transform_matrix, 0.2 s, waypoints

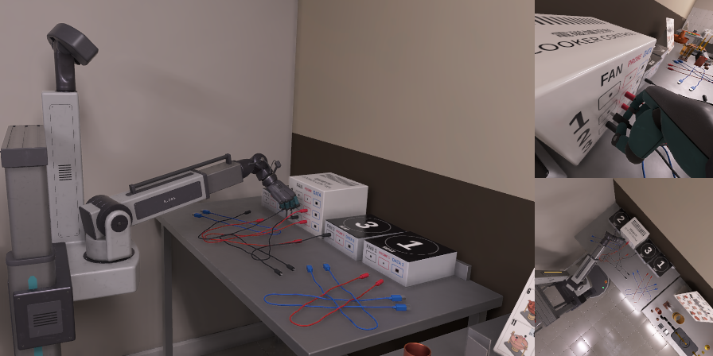R 763 105 76, 39 19 -90, 33 -94 -5, 0, tips 20 36 103, 19 59 104, 7 32 69, -8 28 64, -17 31 56. Base. Camera -127 -1646 683, 40 89 -24, 92 -40 3
matrix: 0.862 0.327 0.388 0.763 0.274 -0.944 0.186 0.105 0.427 -0.054 -0.903 0.076; gripper: 0.000; thumb: 0.020 0.036 0.103; index: 0.019 0.059 0.104; middle: 0.007 0.032 0.069; ring: -0.008 0.028 0.064; little: -0.017 0.031 0.056
base: 0.000 0.000 0.000

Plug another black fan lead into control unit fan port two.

matrix: 0.854 0.337 0.396 0.766 0.282 -0.940 0.192 0.105 0.437 -0.052 -0.898 0.075; thumb: 0.021 0.042 0.100; index: 0.021 0.052 0.099; ring: -0.008 0.028 0.063; little: -0.016 0.031 0.057
